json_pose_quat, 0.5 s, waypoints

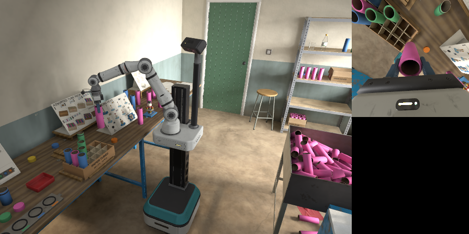R 310 -474 377, -1 0 -100, -72 -69 0, 53. Base. Camera 1498 637 1057, -83 -34 -43, -39 92 1
{"arm": {"position": [0.310, -0.474, 0.377], "rotation": [0.001, 0.921, -0.391, -0.004], "gripper": 0.053}, "base": [0.000, 0.000, 0.000]}

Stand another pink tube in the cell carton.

{"arm": {"position": [0.511, -0.524, 0.382], "rotation": [0.000, 0.921, -0.389, 0.000], "gripper": 0.051}, "base": [0.000, 0.000, 0.001]}
